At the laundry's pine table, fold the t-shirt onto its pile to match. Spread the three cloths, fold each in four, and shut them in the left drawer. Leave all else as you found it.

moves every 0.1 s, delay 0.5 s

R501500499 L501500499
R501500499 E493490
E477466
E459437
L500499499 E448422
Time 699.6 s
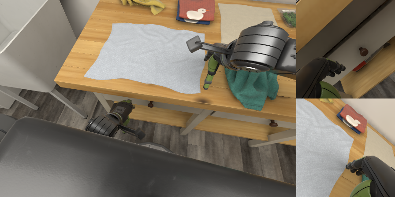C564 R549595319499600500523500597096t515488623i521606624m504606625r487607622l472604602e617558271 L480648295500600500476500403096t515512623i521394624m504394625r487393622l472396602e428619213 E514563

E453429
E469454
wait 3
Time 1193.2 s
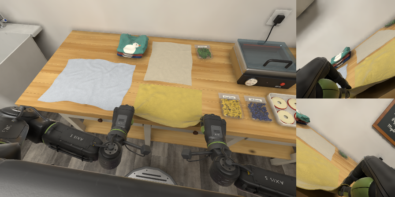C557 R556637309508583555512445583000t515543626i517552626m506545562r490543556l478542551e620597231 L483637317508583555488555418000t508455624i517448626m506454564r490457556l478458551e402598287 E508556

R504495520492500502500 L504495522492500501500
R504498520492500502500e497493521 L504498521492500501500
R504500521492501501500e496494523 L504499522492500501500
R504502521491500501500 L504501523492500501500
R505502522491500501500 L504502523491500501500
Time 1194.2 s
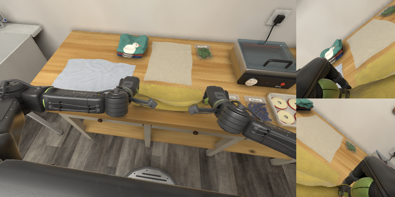C557 R560630329504596527514472595000t515543625i517552626m506545562r490543556l478542551e620589249 L487628339504596528486528405000t508455624i517449626m506454564r490457556l478458551e404584298 E508556

R503512516495500501500 L503513518494500501500
R503513514495500501500 L502513515495500501500
R503512511496500501500 L502512512496500500500
R502508507497500500500 L501510508498500500500
R501506504 L501507504499500500500
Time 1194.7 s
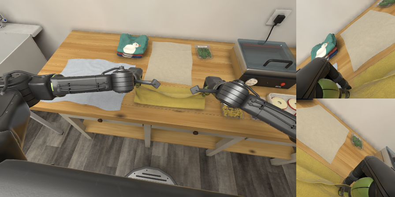C557 R563632340502599512514488598000t515543625i517552626m506545562r490543556l478542551e616588258 L489631351502599512486512402000t508455624i517449626m506454564r490457556l478458551e409580303 E508556

hold
hold
L499500499500500500500
L499500499
hold
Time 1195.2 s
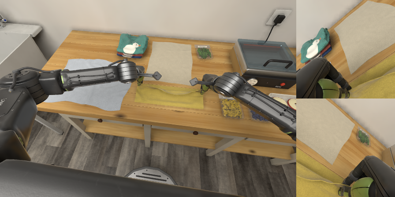C557 R564638347501600504514496599000t515543625i517552626m506545562r490543556l478542551e613589262 L491637358501600504485504401000t508455624i517449626m506454564r490457556l478458551e412581304 E508556

hold
R500501500498500501500 L500501499499500500500
R500502501497500501500 L500502500497500501500
R500503502495500501500 L500504502495500501500
R500505502493500501500 L501505504493500501500
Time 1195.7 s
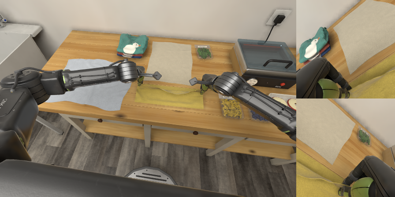C557 R564639347501600504514496599000t515543625i517552626m506545562r490543556l478542551e613589262 L491638359501600504485504401000t508455624i517449626m506454564r490457556l478458551e413581305 E508556

R500506504491500501500 L501507504491500501500
R500507505490500501500 L501507505490500501500
R501507504490500501500 L501508505490500501500
R501507504490500502500 L501508505490500501500
R501507504491500502500 L500507504491500502500
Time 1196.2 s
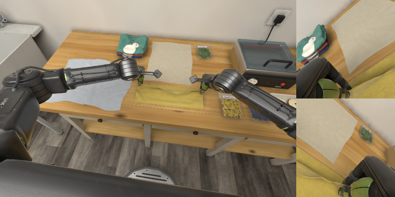C557 R564640348499600498514502599000t515543625i517552626m506545562r490543556l478542551e612589264 L491640360500600498486498401000t508455624i517449626m506454564r490457556l478458551e414581305 E508556

R500505503493500501500e487497517 L500506503493500502500
R500503501495500500500 L500504502495500501500
R500502500497500500500 L499503501497500500500
hold
hold
